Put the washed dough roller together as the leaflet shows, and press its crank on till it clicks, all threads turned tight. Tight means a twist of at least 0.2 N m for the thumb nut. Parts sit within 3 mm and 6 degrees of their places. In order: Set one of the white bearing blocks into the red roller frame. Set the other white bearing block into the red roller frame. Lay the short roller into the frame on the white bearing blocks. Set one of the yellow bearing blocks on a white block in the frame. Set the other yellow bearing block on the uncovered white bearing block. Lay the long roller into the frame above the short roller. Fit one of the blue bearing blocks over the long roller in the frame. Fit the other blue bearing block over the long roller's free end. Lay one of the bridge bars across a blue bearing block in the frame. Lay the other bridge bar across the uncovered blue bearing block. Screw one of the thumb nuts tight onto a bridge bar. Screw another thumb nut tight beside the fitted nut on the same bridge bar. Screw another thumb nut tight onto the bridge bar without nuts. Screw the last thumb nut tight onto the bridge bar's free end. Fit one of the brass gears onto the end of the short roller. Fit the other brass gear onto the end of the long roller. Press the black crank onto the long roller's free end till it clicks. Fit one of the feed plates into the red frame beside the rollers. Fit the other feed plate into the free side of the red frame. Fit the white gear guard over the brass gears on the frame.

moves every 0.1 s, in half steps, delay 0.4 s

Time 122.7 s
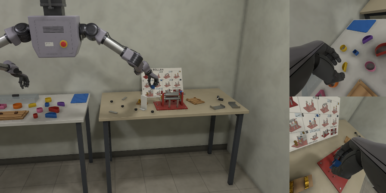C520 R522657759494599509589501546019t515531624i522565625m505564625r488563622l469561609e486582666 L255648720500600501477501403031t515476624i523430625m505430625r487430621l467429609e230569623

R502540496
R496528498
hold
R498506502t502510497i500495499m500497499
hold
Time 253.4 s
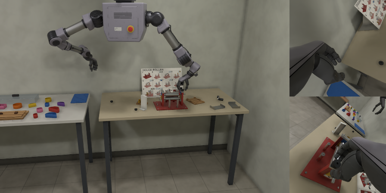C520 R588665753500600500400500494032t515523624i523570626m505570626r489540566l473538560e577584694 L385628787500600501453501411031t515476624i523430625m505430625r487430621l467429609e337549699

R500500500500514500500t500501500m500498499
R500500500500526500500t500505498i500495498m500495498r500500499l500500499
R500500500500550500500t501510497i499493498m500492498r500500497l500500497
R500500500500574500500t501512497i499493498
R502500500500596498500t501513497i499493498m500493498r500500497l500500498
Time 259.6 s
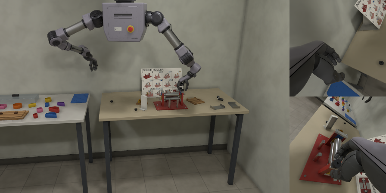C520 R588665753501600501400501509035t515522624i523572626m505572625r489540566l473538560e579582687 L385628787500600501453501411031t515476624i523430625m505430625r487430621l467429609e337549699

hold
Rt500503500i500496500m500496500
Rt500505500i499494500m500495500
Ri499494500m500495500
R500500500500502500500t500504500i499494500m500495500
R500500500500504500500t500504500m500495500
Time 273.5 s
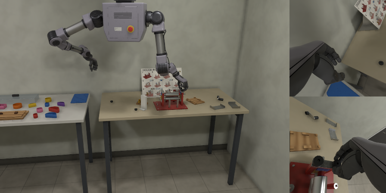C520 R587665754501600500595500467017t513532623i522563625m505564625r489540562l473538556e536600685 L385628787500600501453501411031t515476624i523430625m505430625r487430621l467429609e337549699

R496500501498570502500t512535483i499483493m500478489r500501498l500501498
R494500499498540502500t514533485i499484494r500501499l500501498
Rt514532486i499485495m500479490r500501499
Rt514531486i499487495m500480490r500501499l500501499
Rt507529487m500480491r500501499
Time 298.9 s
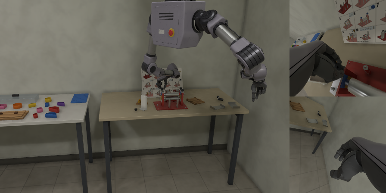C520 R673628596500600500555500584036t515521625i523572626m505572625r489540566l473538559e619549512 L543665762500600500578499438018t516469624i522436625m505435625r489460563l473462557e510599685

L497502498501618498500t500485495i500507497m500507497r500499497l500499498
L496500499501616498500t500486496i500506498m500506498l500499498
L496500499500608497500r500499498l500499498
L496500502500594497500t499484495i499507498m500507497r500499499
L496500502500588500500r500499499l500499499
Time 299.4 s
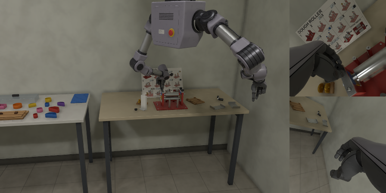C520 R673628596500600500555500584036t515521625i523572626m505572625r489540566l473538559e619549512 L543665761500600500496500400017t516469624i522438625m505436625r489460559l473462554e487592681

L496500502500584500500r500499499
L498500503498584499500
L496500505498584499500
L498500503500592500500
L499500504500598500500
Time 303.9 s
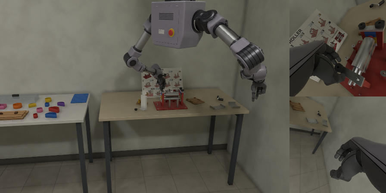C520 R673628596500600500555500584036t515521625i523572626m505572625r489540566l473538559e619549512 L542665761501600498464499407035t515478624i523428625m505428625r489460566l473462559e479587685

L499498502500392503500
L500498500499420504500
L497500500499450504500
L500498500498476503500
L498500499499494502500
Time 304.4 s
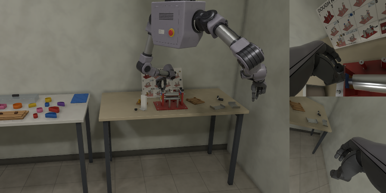C520 R673628596500600500555500584036t515521625i523572626m505572625r489540566l473538559e619549512 L543665762502600500565498424035t515478624i523428625m505428625r489460566l473462559e504598683

hold
L500500500i500501500
Lt500496500i500504500m500503500
Lt500495500i499505500m500507500
L500500500500502500500i499506500m500505500
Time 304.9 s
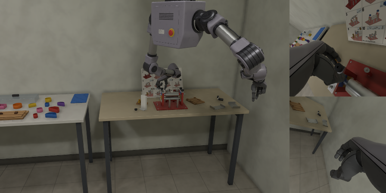C520 R673628596500600500555500584036t515521625i523572626m505572625r489540566l473538559e619549512 L543665762501600500589499455035t515478624i523428625m505428625r489460566l473462559e514599688

Lt500496500i499506500m500505500
L500500500500504500500t500496500m500504500
L500500500500506500500t500496500
L500500500500512500500t500498499i500503499m500501499
L500500500500520500500t501492497i500506498m500504498r500499498l500500499
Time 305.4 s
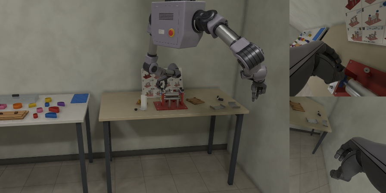C520 R673628596500600500555500584036t515521625i523572626m505572625r489540566l473538559e619549512 L543665762501600500589499454025t515474624i522434626m505434625r489460566l473462559e514599688

L500500500500540500500t501485495i499509497m500507497r500500497l500500497
L501500498502562501500m500507497r500500497
L501500498500586500500t501488497m500506498r500500497l500500498
L500500500500604500500t501487497m500506498r500500497l500500498
L498500499501618498500t501486496i499509497m500507497r500500497l500500498
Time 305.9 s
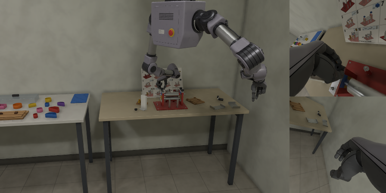C520 R673628596500600500555500584036t515521625i523572626m505572625r489540566l473538559e619549512 L542665762500600500583500444019t515471624i522437625m505436625r489460565l473462559e512599687

L500500497501624498500t501485496i499508498m500506498r500499497l500500498
L500500497500622497500r500499497l500499498
L497500498498616499500l500499498
L497500498500608497500r500499498l500499498
L497500500500598497500
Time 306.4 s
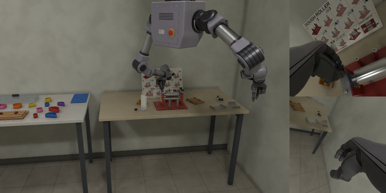C520 R673628596500600500555500584036t515521625i523572626m505572625r489540566l473538559e619549512 L543665762499600500513500401018t515470624i522438625m505437624r489460560l473462555e494595680

L497500500500588497500
L497500500500584500500r500499499l500499499
L497500500499584502500
L496500502497584500500
L496500502497590500500
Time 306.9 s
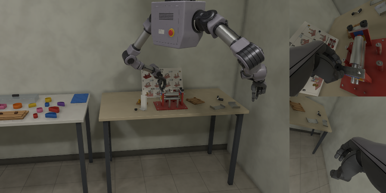C520 R673628596500600500555500584036t515521625i523572626m505572625r489540566l473538559e619549512 L542665761500600500426500433018t515470624i522438625m505437625r488458556l473461552e474582691

L499500502497594500500
L498500503497602500500
L498500503497610500500t500487496
L499500504497618500500
L499500504497622500500
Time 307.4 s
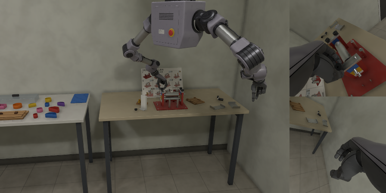C520 R673628596500600500555500584036t515521625i523572626m505572625r489540566l473538559e619549512 L542665761499600501400499502018t516470624i522437626m505437625r488457556l472460551e472573711

L500500503499620502500
L500500503499620502500
L500498503498608503500
L503498502499588504500
L502498501499556504500
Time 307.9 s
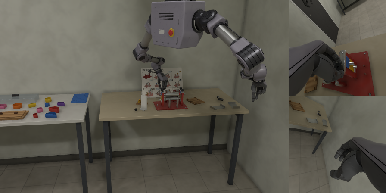C520 R673628596500600500555500584036t515521625i523572626m505572625r489540566l473538559e619549512 L541665762501600501448500585018t516469624i522437626m505436625r488457556l472460551e493581721

L502500501500526503500
hold
hold
hold
Lt500493498i500505498m500504498
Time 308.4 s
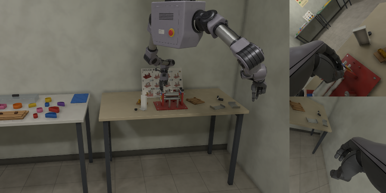C520 R673628596500600500555500584036t515521625i523572626m505572625r489540566l473538559e619549512 L542665762501600500519500598018t515470624i522437626m505436625r488457556l472460551e515588720

L502500501500498500500t500499500i500501500m500501500
L502500501500494500500t500501500i500499500m500499500
L500500500500484500500
L500500500500458500500t500501500i500499500m500499500
L500500500500430500500t500501500m500499500
L497500500500404500500t500504500i500496500m500496500
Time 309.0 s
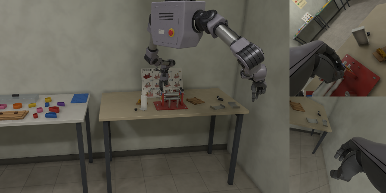C520 R673628596500600500555500584036t515521625i523572626m505572625r489540566l473538559e619549512 L542665762500600500520500598020t515471624i522436626m505435625r488457556l472460551e516588720

L498500499501388498500t500507500i501492499m500494500r500502504l500501504
L498498496500378497500t500505500r500501505l501502505
L499498494500376497500i500497500r500501505l501502506
L500500497500378497500r500501506l500501504
L500500497500378497500i500502500l500500503
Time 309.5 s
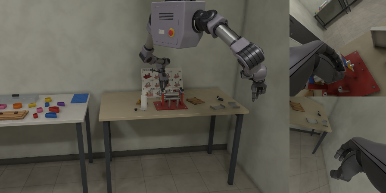C520 R673628596500600500555500584036t515521625i523572626m505572625r489540566l473538559e619549512 L542665762499600501466499594027t515474624i522432626m505432625r488457556l472460551e506585722

L500500497500392497500i500501500r500501504
L502500497502402497500l500500501
L502500497502410497500
L502500497502412497500
L503500500503414500500
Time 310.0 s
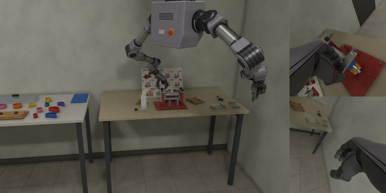C520 R673628596500600500555500584036t515521625i523572626m505572625r489540566l473538559e619549512 L542665761498600499401498515035t515478624i523428625m505428625r489460565l473462559e478574716

L504500498503414500500
L504500498503412500500
L503502500503408500500
L503502502503396500500
L502502501502386501500
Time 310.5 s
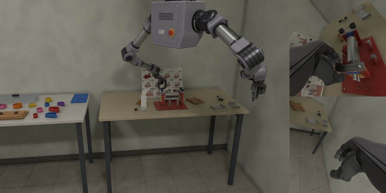C520 R673628596500600500555500584036t515521625i523572626m505572625r489540566l473538559e619549512 L542665761499600499419499441035t515478624i523428625m505428625r489460566l473462559e471578699

L500500503503378502500
L502498501503376502500
L502500501500376503500
L500500503500376503500
L500498503500394503500
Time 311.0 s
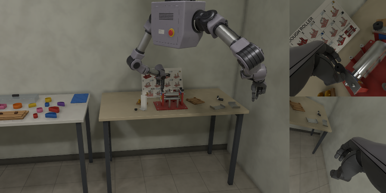C520 R673628596500600500555500584036t515521625i523572626m505572625r489540566l473538559e619549512 L542665761501600499495499400035t515478624i523428625m505428625r489460566l473462559e483590683

L500498500499418504500
L498500499499454504500
hold
L498500499499496502500
hold
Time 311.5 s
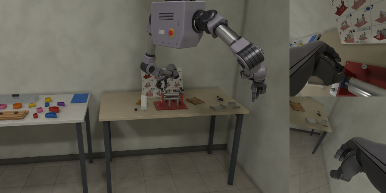C520 R673628596500600500555500584036t515521625i523572626m505572625r489540566l473538559e619549512 L543665762502600501582499442035t515478624i523428625m505428625r489460566l473462559e509599685

hold
Li500501500m500501500
Lt500497501i500505500m500504500
L500500500500502500500t500494501i499505500m500505500
Lt500496500i499506500m500505500
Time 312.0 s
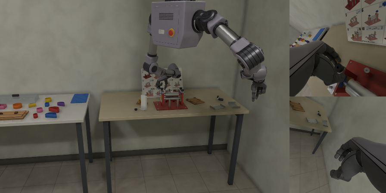C520 R673628596500600500555500584036t515521625i523572626m505572625r489540566l473538559e619549512 L542665762500600500589500454035t515478624i523428625m505428625r489460566l473462559e514599688

L500500497500504500500t500494500i499506500m500505500
L501500498500506500500t500499500i500501500m500501500
L500500500500514500500t500494499i500502499m500502499r500500499
L500500500500526500500t501489497i500505498m500505498r500500497l500500498
L498500499500550500500t501488497i500506498
L498500499500574500500t501489497m500505498r500500497l500500497
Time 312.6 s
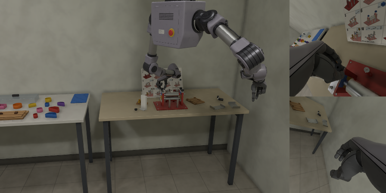C520 R673628596500600500555500584036t515521625i523572626m505572625r489540566l473538559e619549512 L543665762500600500588500452022t515472625i522435626m505435626r489460566l473462559e514599688

L498500499500596500500t500487496i500506498m500506497r500500497
L498500499501610498500t500486495i499507498r500500497l500500498
L498500499500620497500t500485495m500506498r500500497l500500498
L498500499500620497500r500499497l500500498
L498500499501622498500r500499497l500499498
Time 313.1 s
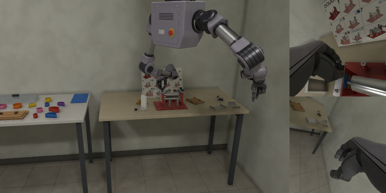C520 R673628596500600500555500584036t515521625i523572626m505572625r489540566l473538559e619549512 L543665762500600500561500421019t516470624i522436625m505436625r489460562l473462556e506599683

L498500499501614498500
L497498500500606497500r500499498l500499498
L499498502500596497500
L499500502498588499500
L499500502498584499500r500499500l500499499
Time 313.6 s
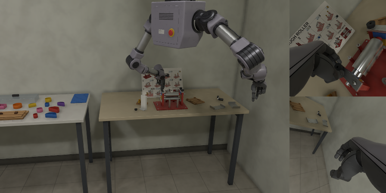C520 R673628596500600500555500584036t515521625i523572626m505572625r489540566l473538559e619549512 L542665761499600500463500407018t515469624i522437625m505436625r488459557l473462553e482589683

L499500502498582499500
L499500502498586499500
L499500502497592500500
L500498503497600500500
L500498503498606499500
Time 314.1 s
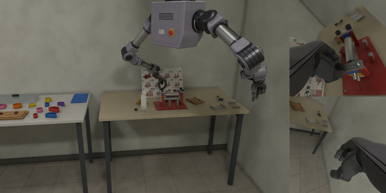C520 R673628596500600500555500584036t515521625i523572626m505572625r489540566l473538559e619549512 L542665761500600500407500462018t515469624i522437625m505436625r488458556l472461551e471577700

L500498503498614499500
L500500503497620500500
L502500504497622500500
L503500502499624502500
L503498502499622502500
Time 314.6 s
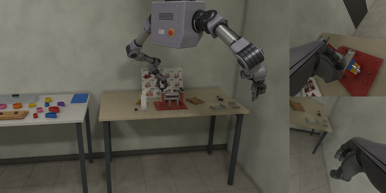C520 R673628596500600500555500584036t515521625i523572626m505572625r489540566l473538559e619549512 L541665761500600501410500544018t515469624i522436625m505436625r488457556l472460551e479575717

L503498502499600504500
L503498500499574504500
L503498500500544503500
L503498500499518502500
L501498498499504502500
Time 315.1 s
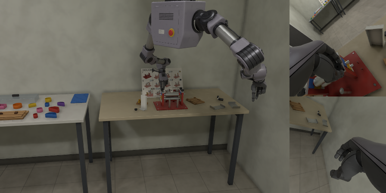C520 R673628596500600500555500584036t515521625i523572626m505572625r489540566l473538559e619549512 L542665762502600500494500600018t515469624i522436625m505436625r488457556l472460551e507585722

hold
Lt500488497i500506499
Lt500495498i500503499m500502499
L501500498500498500500t500500499i500499500m500499500
L502500501500494500500t500500499
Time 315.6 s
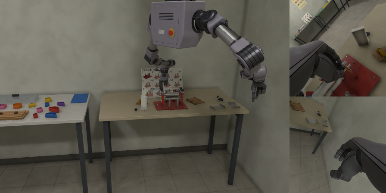C520 R673628596500600500555500584036t515521625i523572626m505572625r489540566l473538559e619549512 L542665762500600500521500598018t515469624i522436625m505436625r488457556l472460551e517588720

L502500501500488500500t499500500i500499500m500499500
L500500500500464500500t500500501i500499500m500499500
L498500499500436500500t500502500i500498500m500497500
L497500500500408500500t500506500i501494500m500494500r500501502l500501502
L498500499500388500500t500506500r500501505l500501504
L500498497501378498500r500502506l500501505
L500498497500376497500r500501506l500501505
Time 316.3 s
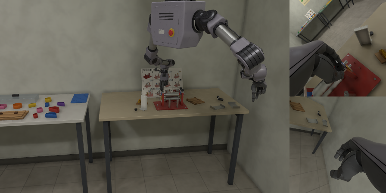C520 R673628596500600500555500584036t515521625i523572626m505572625r489540566l473538559e619549512 L542665762500600500509500600022t515472624i522434625m505434625r488457556l472460551e514587721

L498500496500376497500r500501505l500501504
L500500497500376497500
L501500496501388498500
L501500498502400497500l500500501
L503500500502412497500
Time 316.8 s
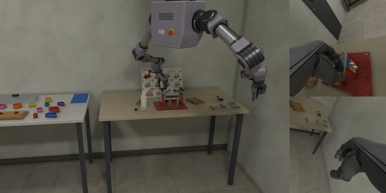C520 R673628596500600500555500584036t515521625i523572626m505572625r489540566l473538559e619549512 L542665762499600500425499566034t515478624i523428625m505428625r489460563l473462556e489579720

L503500500502416497500
L504498498502418497500
L504498498503416500500
L503500500503412500500
L504500501503406500500
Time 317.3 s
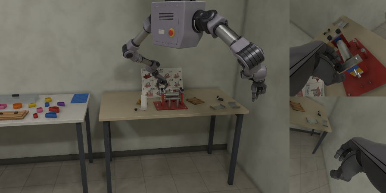C520 R673628596500600500555500584036t515521625i523572626m505572625r489540566l473538559e619549512 L542666761499600499403499477035t515478624i523428625m505428625r489460566l473462559e471574708

L504502501502400501500
L503502502503390502500
L502500504503380502500
L502498501503378502500
L500498503500374503500
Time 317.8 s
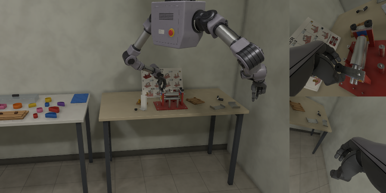C520 R673628596500600500555500584036t515521625i523572626m505572625r489540566l473538559e619549512 L542665761501600498445499417035t515478624i523428625m505428625r489460566l473462559e476584689

L503500502500376503500
L500498503500386503500
L502498501500410503500
L499498502499438504500
L500500500499470504500
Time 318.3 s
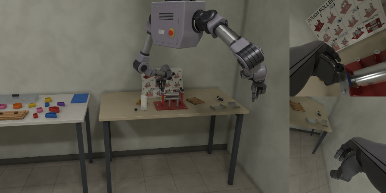C520 R673628596500600500555500584036t515521625i523572626m505572625r489540566l473538559e619549512 L542665761501600499543499410035t515478624i523428625m505428625r489460566l473462559e498597681

hold
hold
hold
Lt500498500i500502500m500502500
L498500499498502499500t500494500i499506500m500506500
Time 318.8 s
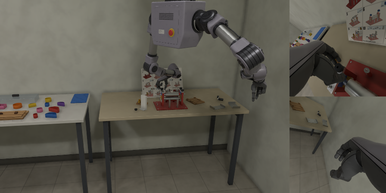C520 R673628596500600500555500584036t515521625i523572626m505572625r489540566l473538559e619549512 L543665762500600500590500457035t515478624i523428625m505428625r489460566l473462559e515599689

Lt500491500i500504500m500504500
L498498499500502500500t500496500i500504500m500504500
L500498500500504500500t500497500i500504500m500504500
L500500500500506500500t500502500i500504500m500504500
L500500500500514500500t500497499i500501499m500501499
L501500498500526500500t501489498i500503499m500502499r500500498l500500498
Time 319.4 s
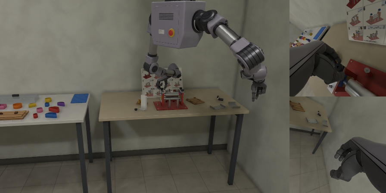C520 R673628596500600500555500584036t515521625i523572626m505572625r489540566l473538559e619549512 L542665762500600499590499457025t515473624i522433625m505433625r489460566l473462559e515599689

L501500498501550498500t501484495i500506498m500506497r500500497
L500500500501574498500i499508498r500500497l500500497
L498500499500598500500t501486496i499509498m500509497r500500497
L498500499500612500500r500500497l500500498
L498500499501620498500m500508498r500500497l500500498
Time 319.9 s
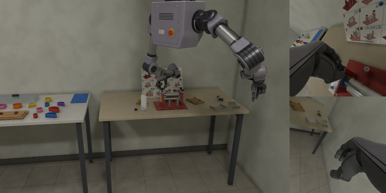C520 R673628596500600500555500584036t515521625i523572626m505572625r489540566l473538559e619549512 L543665762500600499585500448020t515470624i522435625m505435625r489460565l473462559e513599687

L498500499500624497500r500499497l500500498
L498500499500622497500
L497500498500620497500t500485495m500507497r500499498l500499498
L497500498500608497500
L497500500500592497500
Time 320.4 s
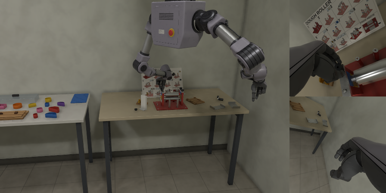C520 R673628596500600500555500584036t515521625i523572626m505572625r489540566l473538559e619549512 L543665761499600499517499401018t516470624i522436625m505436625r489460560l473462555e492594680

L497500500500586497500r500499499l500499498
L497500500498584499500
L497500500498586499500
L499502502498588499500
L499500502498592499500
